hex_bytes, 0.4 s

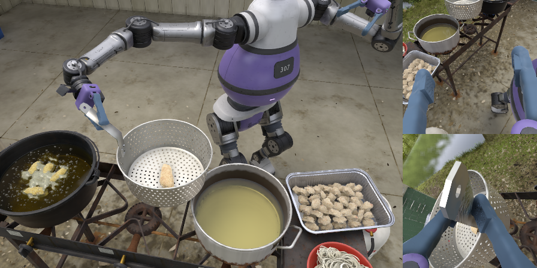R -292 592 641, 52 30 -80, -54 84 -4, 6. L 522 459 1014, -79 42 -44, -56 -23 79, 100. Camera 960, 0 70 71, 100 0 0

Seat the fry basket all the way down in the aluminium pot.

61F628B9C81780781FFFF800800800800800800000
